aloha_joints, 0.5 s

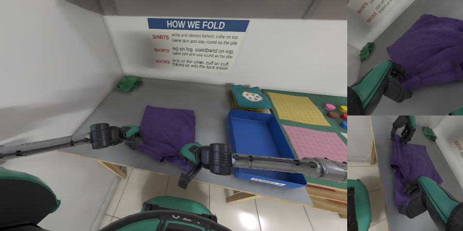R joints 64 45 -95 135 32 -69 54, 296 -20 32, -10 -10 -99, 73 67 -15, 38, tips 15 20 124, 21 73 125, 4 73 125, -13 74 122, -27 76 109. L joints 24 80 -52 138 27 -58 66, 357 230 33, -8 0 -100, -99 8 8, 38, tips 15 -20 124, 21 -74 125, 4 -73 125, -13 -74 122, -28 -76 109. Torso joints 258. Base. Head 9 43. Camera 128 13 528, 64 11 -76, 15 -99 -2
[0.420, 1.402, -0.908, 2.403, 0.478, -1.013, 1.151, 0.40, 0.015, -0.020, 0.124, 0.021, -0.074, 0.125, 0.004, -0.073, 0.125, -0.013, -0.074, 0.122, -0.028, -0.076, 0.109, 1.122, 0.788, -1.650, 2.348, 0.555, -1.206, 0.935, 0.40, 0.015, 0.020, 0.124, 0.021, 0.073, 0.125, 0.004, 0.073, 0.125, -0.013, 0.074, 0.122, -0.027, 0.076, 0.109, 0.258, 0.000, 0.000, 0.000, 0.151, 0.751]

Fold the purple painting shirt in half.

[0.502, 1.590, -0.816, 2.477, 0.707, -0.900, 1.022, 0.40, 0.015, -0.020, 0.125, 0.021, -0.074, 0.125, 0.004, -0.074, 0.126, -0.013, -0.074, 0.121, -0.028, -0.076, 0.109, 1.233, 0.868, -1.565, 2.462, 0.676, -1.232, 0.936, 0.39, 0.015, 0.020, 0.124, 0.021, 0.074, 0.125, 0.004, 0.074, 0.125, -0.013, 0.073, 0.121, -0.027, 0.076, 0.109, 0.257, 0.000, 0.000, 0.000, 0.149, 0.750]
